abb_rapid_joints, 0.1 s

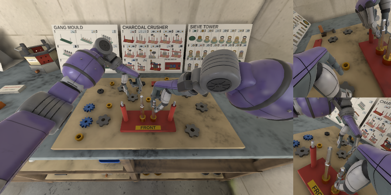R joints 99 50 -65 131 67 -68 57, 433 -32 110, -16 30 -94, 89 46 -1, 3, tips 16 34 124, 16 60 126, 6 45 63, -10 43 56. L joints 95 18 -40 60 86 -98 -40, 565 64 65, -33 -6 -94, -18 98 1, 23, tips 15 -20 125, 15 -74 125, 6 -43 74, -10 -40 66. Torso joints 365. Base. Head 0 45. Camera 186 0 407, 71 0 -71, 0 -100 0
T_ROB_R: MoveAbsJ [99.0,50.3,-64.6,130.6,67.5,-67.5,56.9], vmax, fine, tool0;
T_ROB_R: g_MoveTo 3.1;
T_ROB_R: Set_thumb [16.4,34.4,124.4];
T_ROB_R: Set_index [15.9,60.0,125.8];
T_ROB_R: Set_middle [6.5,45.0,62.9];
T_ROB_R: Set_ring [-10.2,42.8,55.6];
T_ROB_L: MoveAbsJ [94.8,18.1,-39.9,60.2,86.4,-97.6,-40.0], vmax, fine, tool0;
T_ROB_L: g_MoveTo 23.4;
T_ROB_L: Set_thumb [14.7,-20.1,124.7];
T_ROB_L: Set_index [15.1,-73.8,125.5];
T_ROB_L: Set_middle [6.1,-43.2,74.1];
T_ROB_L: Set_ring [-9.7,-39.8,66.0];
Set_torso [365.3];
Set_base [0.0,0.0,0.0];
Set_head [0.0,45.1];

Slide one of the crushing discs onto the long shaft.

T_ROB_R: MoveAbsJ [99.3,50.2,-64.4,130.6,67.9,-67.8,57.0], vmax, fine, tool0;
T_ROB_R: g_MoveTo 4.4;
T_ROB_R: Set_thumb [16.5,33.0,123.8];
T_ROB_R: Set_index [15.9,61.5,125.2];
T_ROB_R: Set_middle [6.5,45.0,62.8];
T_ROB_R: Set_ring [-10.1,42.4,55.9];
T_ROB_L: MoveAbsJ [96.0,17.8,-39.9,57.2,86.4,-98.1,-41.9], vmax, fine, tool0;
T_ROB_L: g_MoveTo 33.3;
T_ROB_L: Set_thumb [14.8,-12.9,124.5];
T_ROB_L: Set_index [15.1,-80.2,125.3];
T_ROB_L: Set_middle [5.7,-43.5,74.0];
T_ROB_L: Set_ring [-9.8,-39.9,66.2];
Set_base [-0.1,0.2,0.0];
